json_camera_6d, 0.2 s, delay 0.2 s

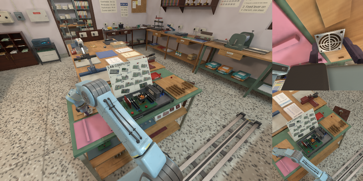R -367 178 815, 13 73 67, -32 -61 73, 61. Base. Camera 667, 0 -79 -62
{"arm": {"position": [-0.367, 0.178, 0.815], "rotation": [-0.940, 0.304, -0.153, -0.315, -0.610, 0.727], "gripper": 0.061}, "base": [0.000, 0.000, 0.000]}

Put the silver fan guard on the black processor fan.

{"arm": {"position": [-0.367, 0.136, 0.783], "rotation": [-0.940, 0.304, -0.153, -0.315, -0.609, 0.728], "gripper": 0.051}, "base": [0.000, 0.000, 0.000]}
